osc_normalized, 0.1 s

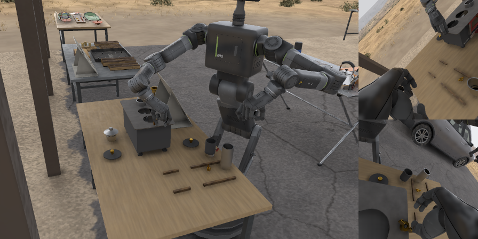R 507 -81 209, 0 0 -100, -50 87 0, 27, tips 12 29 123, 23 71 126, 6 71 125, -10 41 66, -21 39 60. L 449 340 340, 0 -1 -100, -70 71 0, 24, tips 17 -20 107, 16 -73 108, 6 -43 75, -10 -40 66, -22 -39 60. Base. Camera 1483 755 883, -72 -53 -45, -61 79 4

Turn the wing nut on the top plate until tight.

[0.000, -0.025, -0.001, 0.000, 0.000, 0.000, 0.29, 0.004, -0.009, 0.000, 0.000, 0.000, 0.000, 0.000, 0.000, 0.000, 0.000, 0.000, 0.000, 0.000, 0.000, 0.000, 0.000, 0.000, 0.000, 0.000, 0.000, 0.000, 0.51, 0.000, 0.000, 0.000, 0.000, 0.000, 0.000, 0.000, 0.000, 0.000, 0.000, 0.000, 0.000, 0.000, 0.000, 0.000, 0.000, 0.000, 0.000]
